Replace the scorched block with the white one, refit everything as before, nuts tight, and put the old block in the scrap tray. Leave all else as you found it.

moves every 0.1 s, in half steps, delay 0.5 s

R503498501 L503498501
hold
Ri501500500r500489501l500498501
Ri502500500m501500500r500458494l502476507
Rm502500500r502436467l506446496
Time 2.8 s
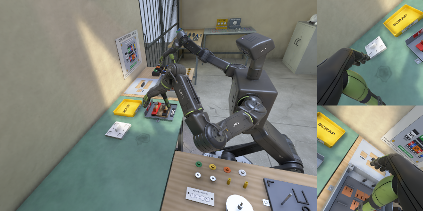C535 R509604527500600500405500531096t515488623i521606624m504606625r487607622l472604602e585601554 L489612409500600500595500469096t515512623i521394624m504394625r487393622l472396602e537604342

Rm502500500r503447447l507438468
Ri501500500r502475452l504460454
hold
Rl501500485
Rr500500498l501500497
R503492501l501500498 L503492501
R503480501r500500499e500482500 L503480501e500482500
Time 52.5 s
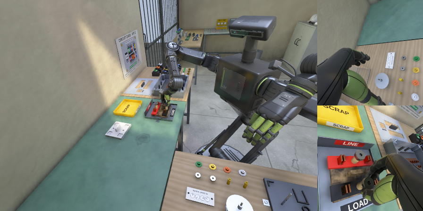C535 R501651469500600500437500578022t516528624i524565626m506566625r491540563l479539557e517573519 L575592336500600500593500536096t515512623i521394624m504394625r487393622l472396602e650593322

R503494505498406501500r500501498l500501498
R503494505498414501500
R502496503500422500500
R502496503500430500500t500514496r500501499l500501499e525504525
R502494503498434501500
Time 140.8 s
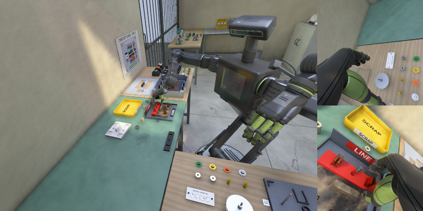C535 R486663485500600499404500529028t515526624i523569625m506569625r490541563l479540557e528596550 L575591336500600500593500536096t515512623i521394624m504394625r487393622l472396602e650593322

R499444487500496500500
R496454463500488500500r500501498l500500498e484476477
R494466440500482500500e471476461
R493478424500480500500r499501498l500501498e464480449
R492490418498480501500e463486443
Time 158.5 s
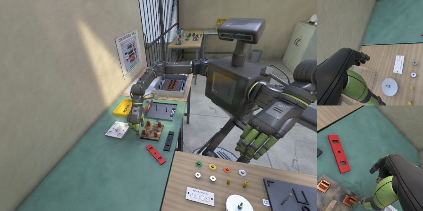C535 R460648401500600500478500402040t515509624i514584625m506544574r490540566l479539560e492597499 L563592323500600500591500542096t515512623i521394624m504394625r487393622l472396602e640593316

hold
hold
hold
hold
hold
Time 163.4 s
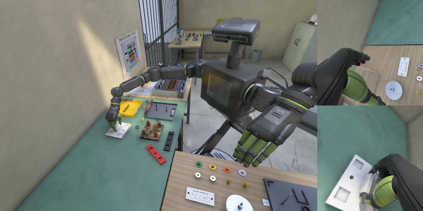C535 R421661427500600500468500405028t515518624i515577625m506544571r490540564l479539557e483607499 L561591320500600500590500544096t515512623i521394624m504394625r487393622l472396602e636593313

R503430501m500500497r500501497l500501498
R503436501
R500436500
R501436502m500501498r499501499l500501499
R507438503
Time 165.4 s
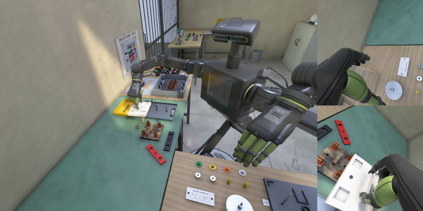C535 R460634445499600500477500403028t515518624i516577626m506545563r490542556l478542551e498595533 L561591320500600500590500544096t515512623i521394624m504394625r487393622l472396602e636593313

hold
hold
hold
B496500498
B484499493
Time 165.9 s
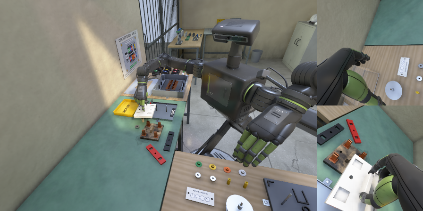C535 R466640447500600500481500402028t515518624i516577626m506545563r490542556l478542551e502597539 L560591320500600500590500544096t515512623i521394624m504394625r487393622l472396602e636593313

B469498486
B457497481
B451497479
B453498480
B463498483
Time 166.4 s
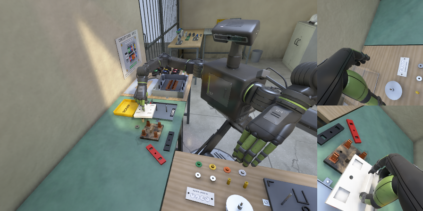C535 R467640448500600500480500402028t515518624i516577626m506545563r490542556l478542551e503597539 L560592320500600500590500544096t515512623i521394624m504394625r487393622l472396602e636593313

B478499490
Rt503524495r500501499
hold
hold
hold
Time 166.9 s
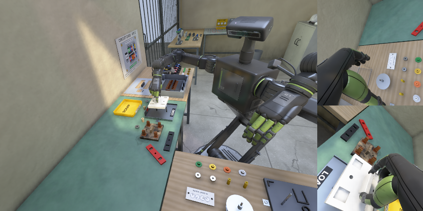C535 R491639470499600500473499404028t515518624i516577626m506545563r490542556l478542551e530597556 L575590336499600499593501537096t515512623i521394624m504394625r487393622l472396602e647593321

hold
hold
hold
hold
hold
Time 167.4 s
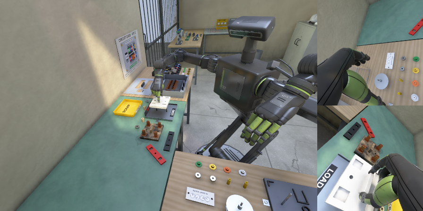C535 R491640471500600500472500404028t516519625i516577626m506545563r490543556l478542551e536597559 L574592336500600500593500536096t515512623i521394624m504394625r487393622l472396602e649593323

hold
R503496501
R503498501
R503504501
R503510501
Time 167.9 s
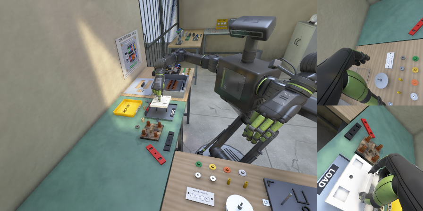C535 R492639472500600500472500404028t516519625i516577626m506545563r490543555l478542551e536597560 L575591337500600500593500536096t515512623i521394624m504394625r487393622l472396602e649593323

hold
R503498501
hold
hold
hold
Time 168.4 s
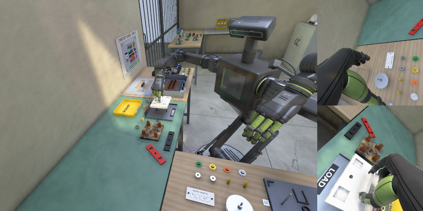C535 R492641472500600500472500404028t516519625i516577626m506545563r490543555l478542551e536597559 L575591337500600500593500536096t515512623i521394624m504394625r487393622l472396602e649593323

hold
R503494501
Rt501524494
hold
hold
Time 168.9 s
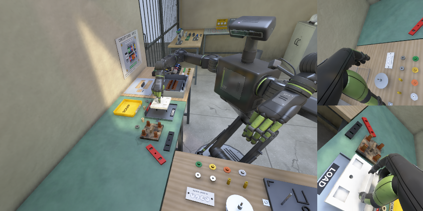C535 R492642472500600500472500404028t516519625i516577626m506545563r490543555l478542551e536598560 L575591337500600500593500536096t515512623i521394624m504394625r487393622l472396602e649593323

R503496501501500502500
R503498501503498505500
R501502502501498506500
R501504502
R503506501
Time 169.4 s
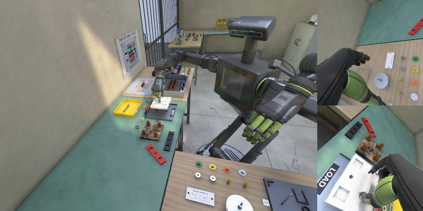C535 R492642471500600500472500404028t516519625i516577626m506545563r490543555l478542551e536598560 L575591337500600500593500536096t515512623i521394624m504394625r487393622l472396602e649593323

R503504501
R503506501
R503506501
R503506501
R501504502
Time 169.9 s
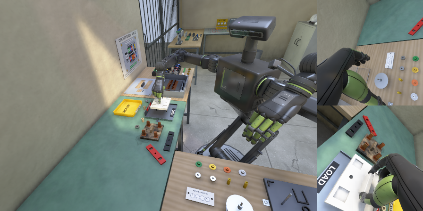C535 R492644472497600501473500404028t516519625i516578626m506545563r490543555l478542551e536598560 L575591337500600500593500536096t515512623i521394624m504394625r487393622l472396602e649593323

R501504502
R503506501
R503506501
R503504501
R503504501
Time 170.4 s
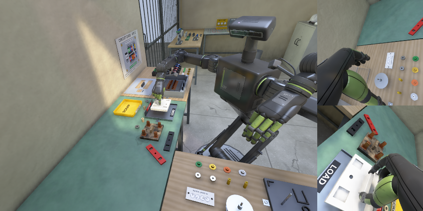C535 R492647472497600501473500404028t516519625i516578626m506545563r490543555l478542551e536599560 L575591337500600500593500536096t515512623i521394624m504394625r487393622l472396602e649593323

R503506501
R501506502
R501504502
R503504501
R503504501
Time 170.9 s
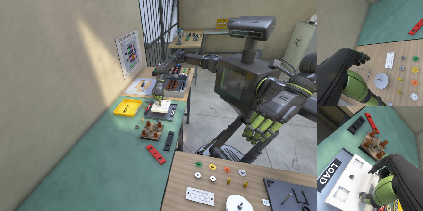C535 R492650472497600501473500404028t516519625i516578626m506545563r490543555l478542551e536600560 L575591337500600500593500536096t515512623i521394624m504394625r487393622l472396602e649593323

R503506501
R502506499
R502504499
R503504501
R501506502
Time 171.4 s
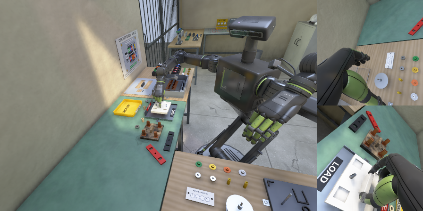C535 R492653472497600501473500404028t516519625i516578626m506545563r490543555l478542551e536601560 L575591337500600500593500536096t515512623i521394624m504394625r487393622l472396602e649593323

R501506502
R503504501
R503504501
R503506501
R503506501t500523494i502476494
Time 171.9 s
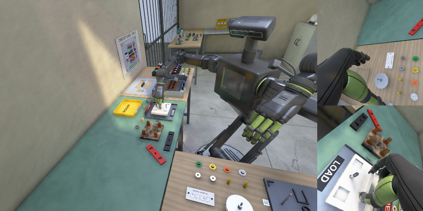C535 R492656472497600501473500404028t516519625i516578626m506545563r490543555l478542551e536601560 L575591337500600500593500536096t515512623i521394624m504394625r487393622l472396602e649593323

R503504501
R503504501
R503502501
hold
R501500502
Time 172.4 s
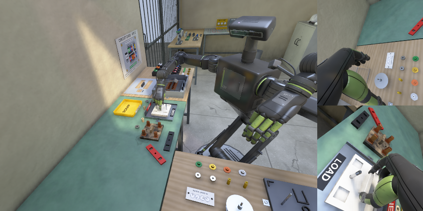C535 R492659472497600501473500404028t516519625i516578626m506545563r490543555l478542551e536602560 L575591337500600500593500536096t515512623i521394624m504394625r487393622l472396602e649593323

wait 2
R501500502t501512498i501488498
Rt500499500i500499500
R501498502t500498500i500502500
R501494502t500496500i500504500
R501478502t500491500i500507500m500499503r500499502l500499501
R501462502t500492500i500508500m500500506r500498506l500498505
R503450501t500495500i500503500m500500506r500499505l500499504
R500442496500504500500t500499500m500500506r500499503l501498504
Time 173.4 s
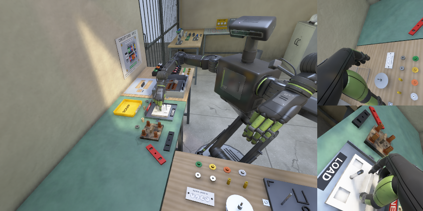C535 R492660472497600501473500404029t515517624i515578625m506545563r490543555l478542551e536603559 L575591337500600500593500536096t515512623i521394624m504394625r487393622l472396602e649593323

R486450473500532500500m500500505r500499505l501499504e481480484
R471464450499560498500m500499505r500499505l501499504e462480462
R464480433499574498500e446484439
R459494422499578498500e435490418
R456502417497580499500l500500501e431490397
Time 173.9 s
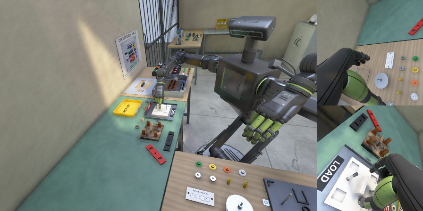C535 R492653472497600501473500404042t515509624i515586625m506544568r490541560l478540554e536601560 L575591337500600500593500536096t515512623i521394624m504394625r487393622l472396602e649593323

R455508415497582499500r500500501
R454514418497584499500
R455524420497584499500
R464530433498584501500
R479534454498584501500e484516376
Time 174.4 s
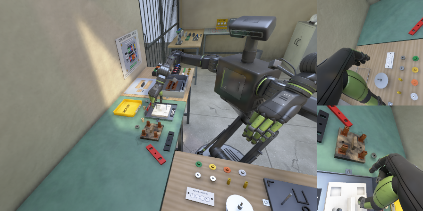C535 R485645458499600503428501431041t515509624i515585625m506543574r490540565l479539559e525597547 L575591337500600500593500536096t515512623i521394624m504394625r487393622l472396602e649593323

R491526477498560501500
R497510495500524500500
hold
hold
hold
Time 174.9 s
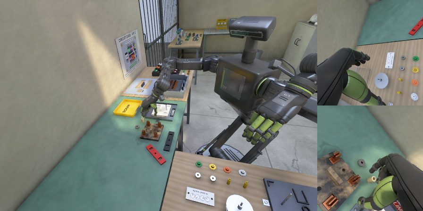C535 R472650436501600501400501502041t515509624i515585625m506543574r490540566l479539559e512599512 L575592336500600500593500536096t515512623i521394624m504394625r487393622l472396602e649593323

hold
hold
R501500502
R499500503
hold
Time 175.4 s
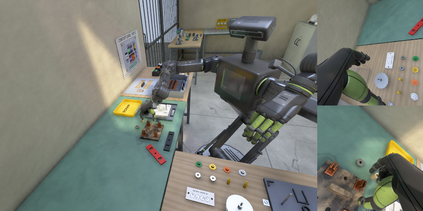C535 R470653433500600500404500529041t515509624i515585625m506543574r490540566l479539559e511600501 L575591337500600500593500536096t515512623i521394624m504394625r487393622l472396602e649593323

hold
R498510501t500502500i499497500
R498520501t500511500i499488500
R499526503500498500500t500511500i500488500
R499524503t500510500i500488500
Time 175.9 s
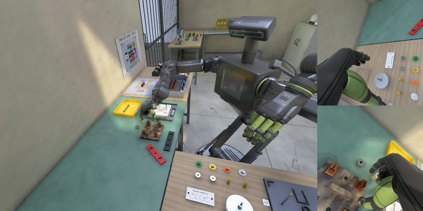C535 R470654433500600500404500528041t515509624i515585625m506543574r490540566l479539559e511600501 L575591336500600500593500536096t515512623i521394624m504394625r487393622l472396602e649593323

R500514504t500509500i500494500
Rt500503500i500495500
Rt500503500
Ri500497500
R501498502t501509498i501490498m500500499r500500498l500500499
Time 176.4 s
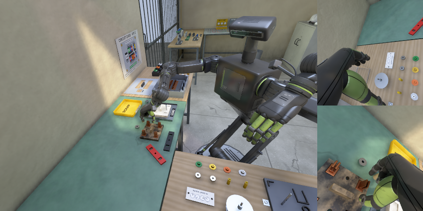C535 R470657432500600500404500528028t515516625i515576625m506543574r490540566l479539559e511602501 L575591336500600500593500536096t515512623i521394624m504394625r487393622l472396602e649593323

Rt501504499i501495499m500501500r500500499l501500500
Rt500504500i500496500r499500500l500500501
Rt499501501i499503501m500500501r500500501l500500501
Ri499503501
Rt500504500
